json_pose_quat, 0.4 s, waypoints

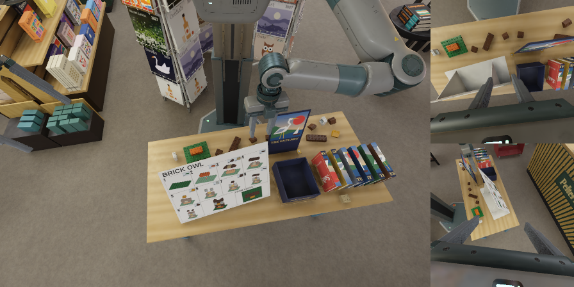R 661 -387 554, 10 56 -82, 99 -17 0, 128. L 481 146 291, 12 3 -99, -28 96 -1, 52. Base. Camera 863 59 910, -46 -10 -88, -12 99 -5
{"right": {"position": [0.661, -0.387, 0.554], "rotation": [0.193, -0.730, -0.615, -0.228], "gripper": 0.128}, "left": {"position": [0.481, 0.146, 0.291], "rotation": [0.060, -0.143, 0.988, 0.004], "gripper": 0.052}, "base": [0.000, 0.000, 0.000]}

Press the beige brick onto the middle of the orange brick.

{"right": {"position": [0.662, -0.387, 0.554]}, "left": {"position": [0.489, 0.250, 0.302], "rotation": [0.040, -0.501, 0.865, 0.022]}}
